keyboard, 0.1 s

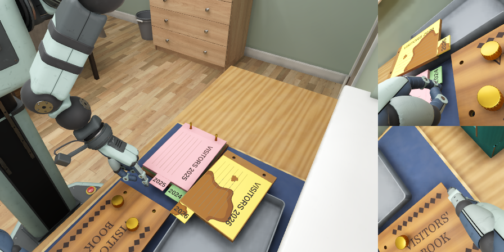R -212 453 200, 65 36 67, 5 86 -51, 25, tips 46 87 62, 22 121 81, 3 129 86, -15 122 82. L -152 526 378, -5 100 -7, -100 -5 8, 0, tips 27 -66 79, 25 -92 102, 4 -34 54, -8 -31 49. Base. Camera 595, 0 68 73, 100 -1 0

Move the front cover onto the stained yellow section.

R> f9 x1 L> f9 s1
